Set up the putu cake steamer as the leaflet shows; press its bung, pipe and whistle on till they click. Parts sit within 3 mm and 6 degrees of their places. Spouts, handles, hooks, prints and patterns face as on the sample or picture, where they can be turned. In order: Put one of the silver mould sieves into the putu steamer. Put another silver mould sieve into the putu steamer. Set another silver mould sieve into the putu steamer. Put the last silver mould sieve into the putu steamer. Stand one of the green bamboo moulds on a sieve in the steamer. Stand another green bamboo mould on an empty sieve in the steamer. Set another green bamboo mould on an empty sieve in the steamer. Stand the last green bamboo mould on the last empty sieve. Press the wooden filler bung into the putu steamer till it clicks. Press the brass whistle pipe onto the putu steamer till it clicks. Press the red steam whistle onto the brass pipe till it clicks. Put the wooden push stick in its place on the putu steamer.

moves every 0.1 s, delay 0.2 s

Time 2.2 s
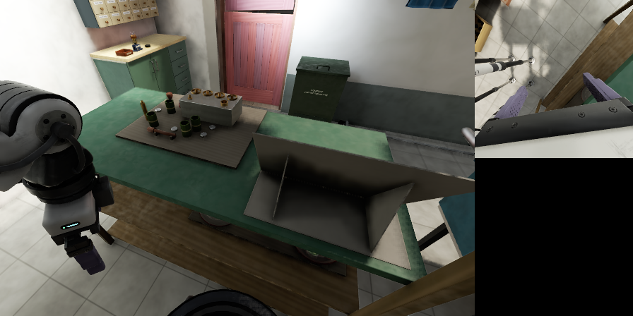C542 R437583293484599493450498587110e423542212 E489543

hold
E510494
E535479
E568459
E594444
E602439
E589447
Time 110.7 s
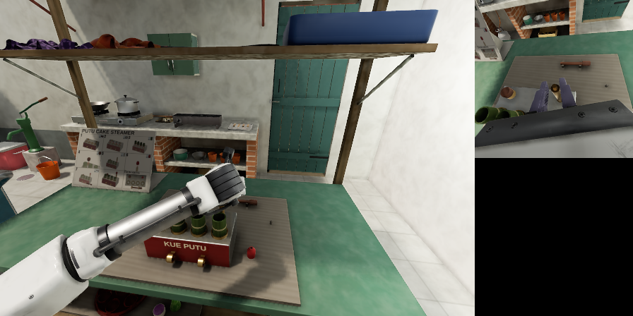C524 R486581381488559580599500515023e424567280 E520524

R502489485e498492491
R506485481500499500520e500486492
R512486483499498500500
R521496484497498500500
R528511480496497499500
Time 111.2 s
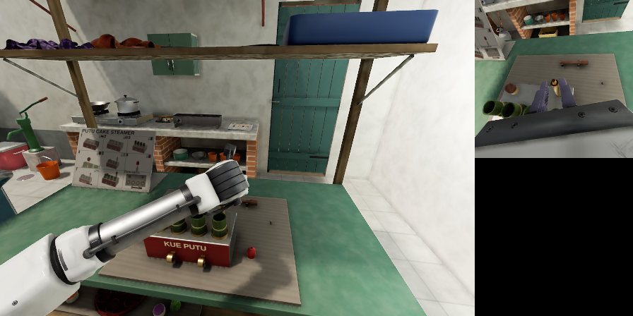C524 R488577375487559580599500516023e424564278 E520524

R531526478496496499500
R530536479496495499500
R527542481496495499500e514498524
R523546483496495499500e514500524
R518548486496496499500e513508524
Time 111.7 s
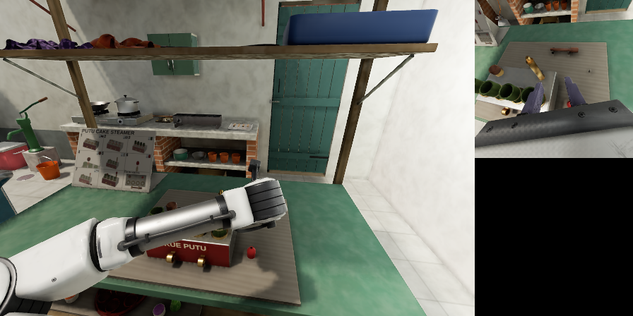C524 R502587365483564575597500523043e429559286 E520524

R514550489495496499500e511514524
R509547492496496499500
R505538495497497499500
R502524498498498500500
R500511500
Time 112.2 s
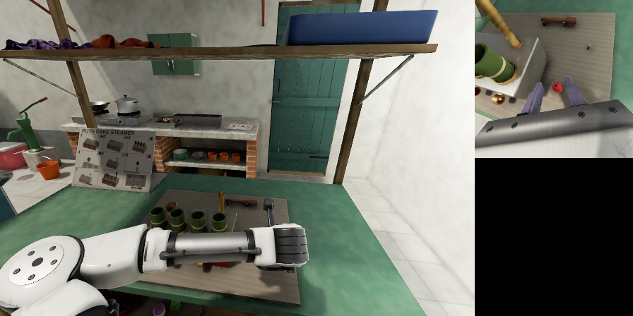C524 R510612359479569569595500530043e435564298 E520524

R500503500
hold
hold
R499507504
R498515507
R497517508
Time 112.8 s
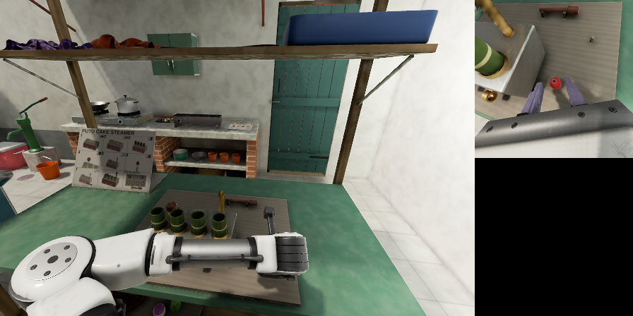C524 R510617359478570567595500531043e436567300 E520524

R497515507
R498513506
R499512505
R499507503
hold
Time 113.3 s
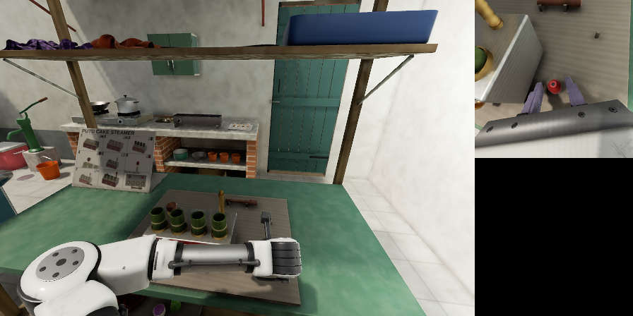C524 R509624362478570567595500531043e436571301 E520524

hold
R500500500499500500470
hold
hold
hold
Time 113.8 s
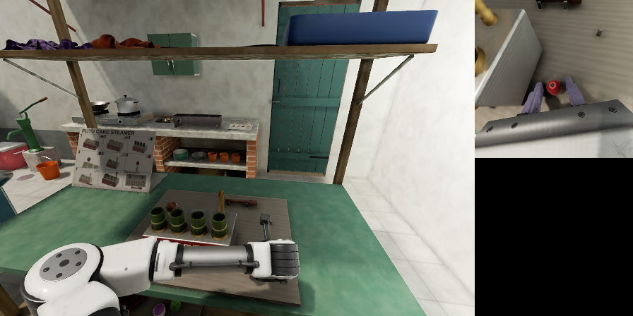C524 R509626363478571567595500531043e436572302 E520524

hold
hold
R500498500
R500488500
R500475500500501500500
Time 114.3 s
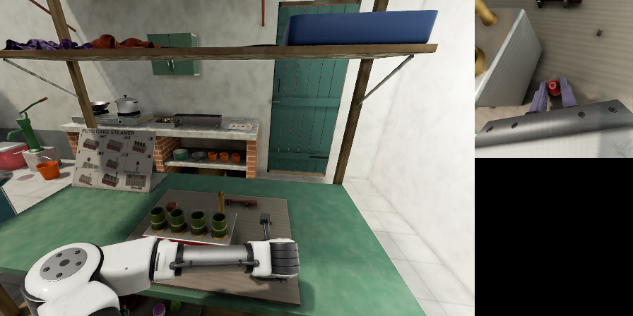C524 R509626363478571567595501531024e436572302 E520524

R499460501500502499500
R497451503500503499500
R494445506500504500500
R491445508500504500500e494477481
R487446511501504500500
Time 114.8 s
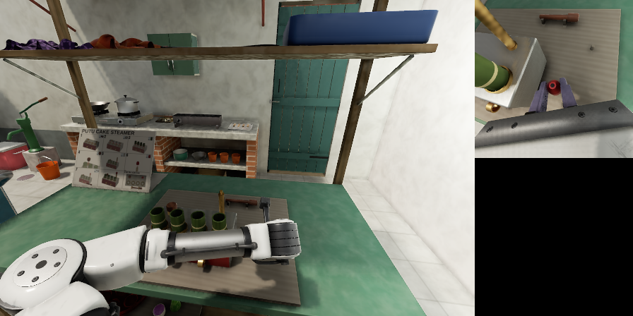C524 R508611364480571567596500529024e434565298 E520524

R483448515501505500500
R477452519500505500500
R472458522500504500500
R470469524501503500500
R471482524501503500500e494504491
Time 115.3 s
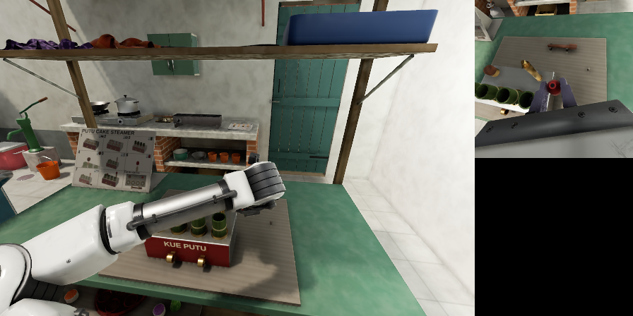C524 R500583370486571569598500521024e431557288 E520524

R475497520500503501500e494507493
R481507515500502501500e494510495
R490508508501501500500e496508497
R497504503
hold
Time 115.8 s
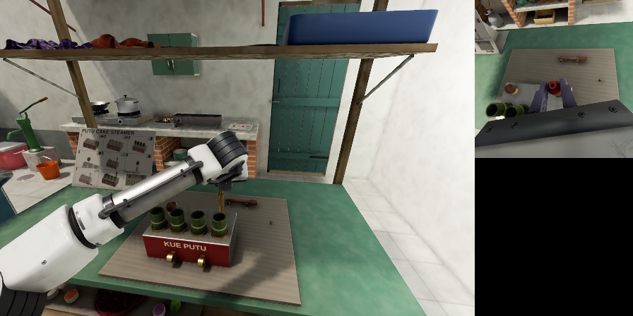C524 R487575381489571570599500515024e428559284 E520524

hold
R500504500
R500508499
R500510500
R500510500
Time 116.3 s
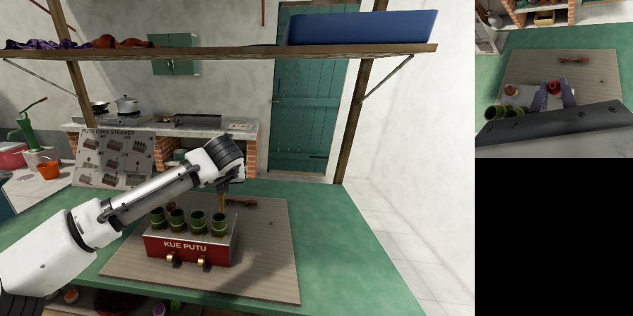C524 R486577381489571570599500515024e427561284 E520524

R500509500
R500509500
R500510500
R500514500
R500518500
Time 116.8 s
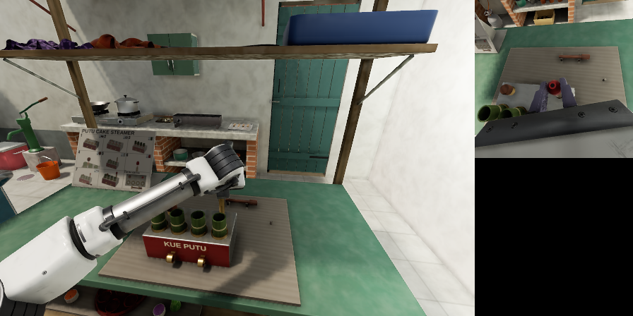C524 R486581381489570571599500515024e427563283 E520524

R500522500
R500522500
hold
R500520501494501500500
hold
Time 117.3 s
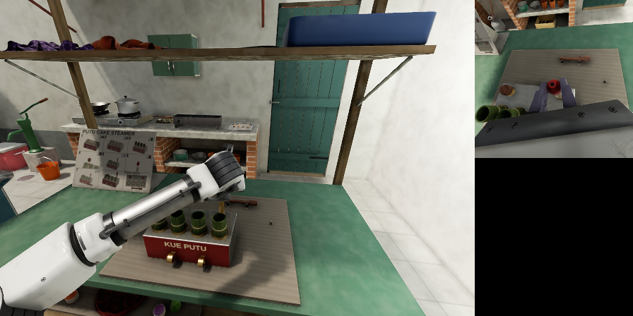C524 R486582382489567573599500515025e426565284 E520524

hold
R500514500
R500509500
R500504500
R500499499
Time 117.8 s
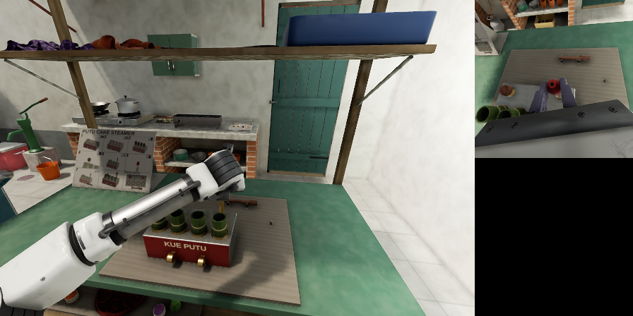C524 R486582382489568573599500514024e426565283 E520524

hold
R500498499
hold
hold
R500500500500500500500
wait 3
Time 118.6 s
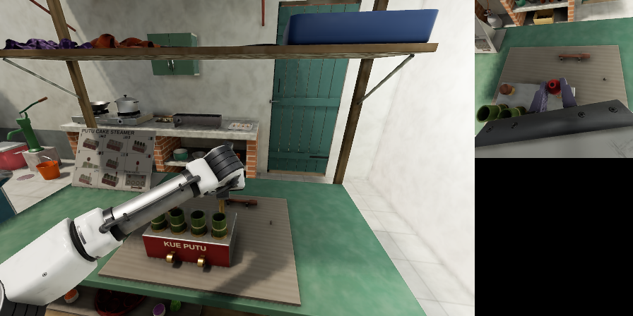C524 R486582381489570570599500515024e426564283 E520524

R500500500500500500513
hold
hold
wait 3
R500496496
R502487488
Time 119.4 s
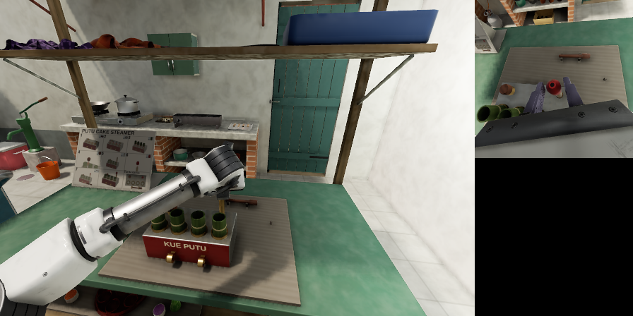C524 R486581381489570570599501515037e426564283 E520524

R503477486499497499500
R504470495499491496497
R507471508499487494500
R512479520499484494500e524475526
R516491528499483494500e529478532
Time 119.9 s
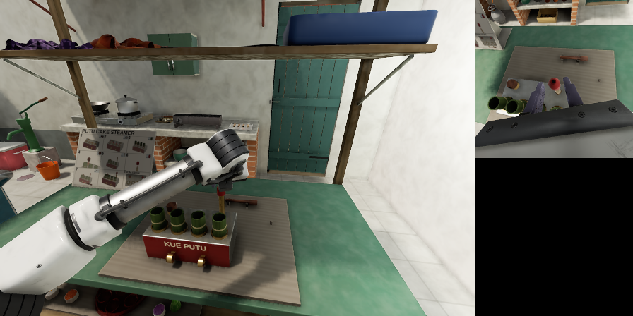C524 R487571378487571569597497523037e428559284 E520524

R519504532499483493500e531487536
R520514533499483493500e530496537
R520521532499483493500e531501536
R519525530500482493500
R518527529500482493500
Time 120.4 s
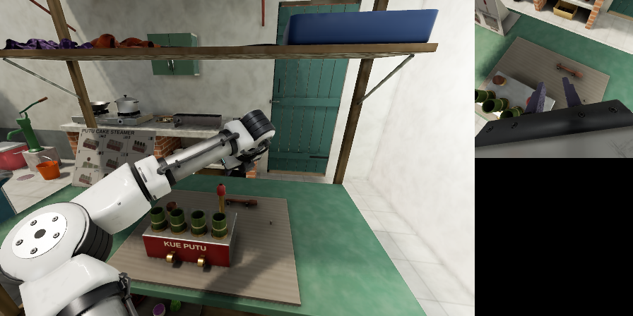C524 R496571393476576561585486551034e442550300 E520524

R517529528499483493500
R517531526499483493500
R517532525499483493500
R516532524499482493500e532515524
R515534523499482493500e532514521
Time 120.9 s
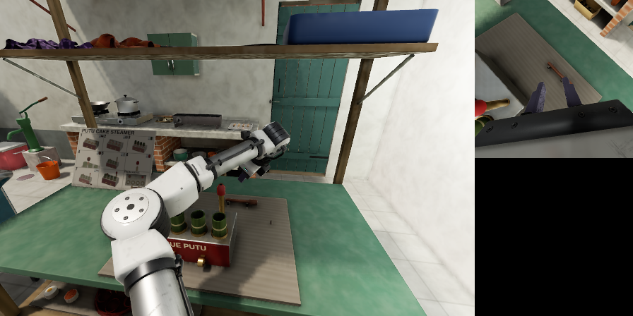C524 R505586408468581550561478576034e458556317 E520524

R515535522500483493500e530519519
R514537520500483493500e530522518
R512538517499483493500
R510536514499484494500
R507531509500487495500
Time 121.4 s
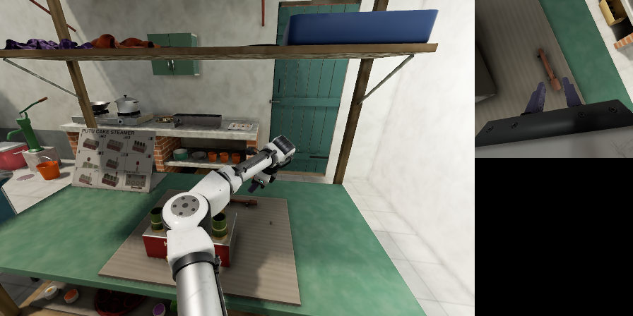C524 R513605420465586537530474591034e475566329 E520524

R504523504500491496500
R501511501
hold
hold
R500500500500500500500
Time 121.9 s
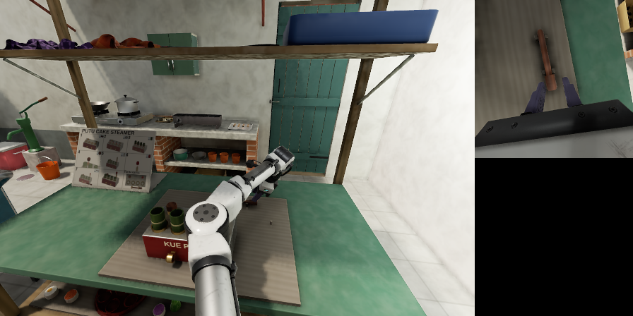C524 R516617423465589530512473595034e484574333 E520524

R500503500
R499512500
R499518500
R500519500
R500514500
R500507500
